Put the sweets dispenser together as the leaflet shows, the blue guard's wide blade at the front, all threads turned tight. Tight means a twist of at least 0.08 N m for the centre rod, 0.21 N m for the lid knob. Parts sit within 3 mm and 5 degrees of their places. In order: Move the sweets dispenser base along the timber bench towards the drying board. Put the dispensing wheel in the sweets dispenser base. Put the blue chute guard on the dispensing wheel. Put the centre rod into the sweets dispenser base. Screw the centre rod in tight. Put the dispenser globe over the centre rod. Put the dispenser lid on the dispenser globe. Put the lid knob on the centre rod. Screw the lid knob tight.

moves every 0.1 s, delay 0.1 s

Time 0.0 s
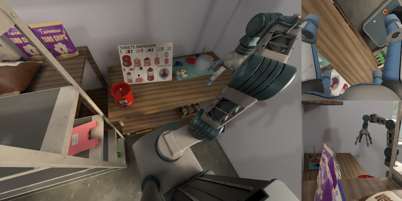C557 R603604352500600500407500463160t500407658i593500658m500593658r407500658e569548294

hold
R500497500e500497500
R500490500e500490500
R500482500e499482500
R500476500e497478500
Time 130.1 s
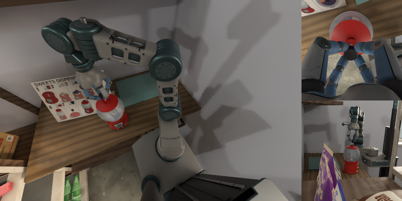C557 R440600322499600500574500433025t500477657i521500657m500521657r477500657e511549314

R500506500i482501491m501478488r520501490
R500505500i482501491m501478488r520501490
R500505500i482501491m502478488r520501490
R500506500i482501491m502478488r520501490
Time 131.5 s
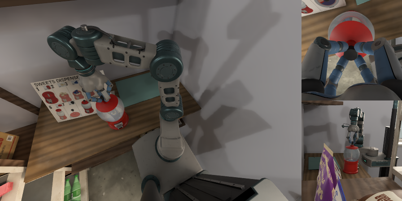C557 R440604322499600500574500433025t500477657i521500657m500521657r477500657e511549314

R500500500500530500500i481501491m502477487r522501489
R500501499500548500500i481501490m502477487r522501489
R500501499500556500500i481501490m502477487r522501489
R500501499500557500500i481501490m502477487r522501489
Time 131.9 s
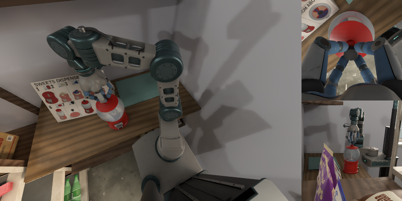C557 R440604322499600500533500406024t500477656i521500657m500521657r477500657e511549313

R500501499500557500500i482501491m502476487r522501489
R500501499500556499500i482501491m502476487r522501489
R500501499500556499500i481501491m502476487r522501489
R500501500500556499500i482501491m502476487r522501489e486498494
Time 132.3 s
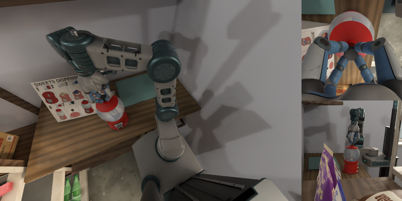C557 R440604322499600500451500413024t500477656i521500657m500521657r477500657e509548312

R500501500501556500500i481501491m502476487r522501489
R499501500501557500500i481501490m502476486r522501488
R500501500500557500500i481501491m502476487r522501489
R500501500500556499500i481501491m502476487r522501489
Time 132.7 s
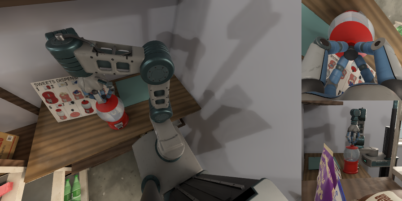C557 R440604322499600501402500479025t500477656i521500657m500521657r477500657e503548310

R500501501500556499500i482501491m502476487r522501489e494500497
R499501500500556499500i481501490m502476487r522501489e499500499
R501501501500556500500i482501491m502477487r522501489e499501500
R500501501500557500500i481501490m502476487r522501489e499501501
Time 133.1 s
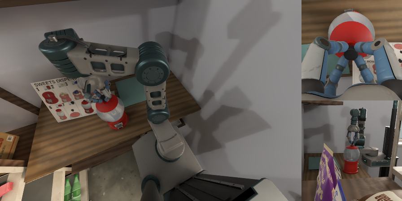C557 R439604322500600500419500558024t500477656i521500657m500521657r477500657e500548309

R500501501500557500500i482501491m502476487r522501489e500501501
R500501501500556500500i482501491m503476487r522501489e500501501
R500501501500556500500i482501491m503476487r522501489e501501502
R501501501500556500500i482501491m503476487r522501489e501501502
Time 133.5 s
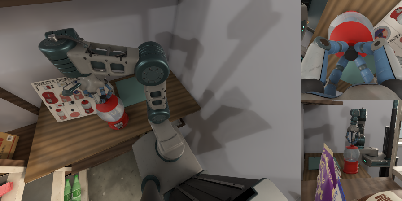C557 R439604323500600500490500599024t500477656i521500657m500521657r477500657e500548309

R501501501499556500500i482501491m503476487r522501489e500501502
R500501501499557500500i482501490m503476487r522501489e500501502
R501501501500557500500i482501491m503476487r522501489e501501502
R501501501500556499500i482501491m503476487r522501489e502500502
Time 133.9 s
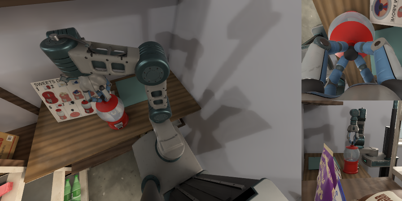C557 R440604323500600500567500574024t500477656i521500657m500521657r477500657e500548310

R501501500500556500500i482501491m503476487r522501489e502501502
R501501500500557500500i482501491m503476487r522501489e502502501
R501501500500557500500i482501491m503476487r522501489e501501501
R500501500500548500500i482501491m503476487r522501489e501501501
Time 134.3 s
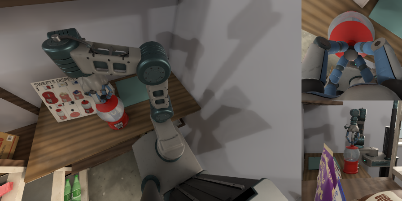C557 R440604323500600500600500499024t500477656i521500657m500520657r477500657e501548310

R501501501500526500500i482501491m503476487r522501489
R500501501i482501491m503476487r522501489
Ri482501491m503476487r522501489
Ri482501491m503476487r522501489
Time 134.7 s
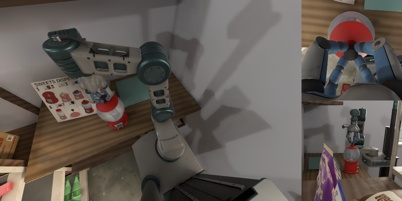C557 R440605323499600500594500465024t500477656i521500657m500520657r477500657e501549310

R500500500500500500500i482501491m503476487r522501489
Ri482501491m503476487r522501489
Ri482501491m503476487r522501489
Ri482501491m503476487r522501489
R500500500500500500500i482501491m503476487r522501489
Ri482501491m503476487r522501489
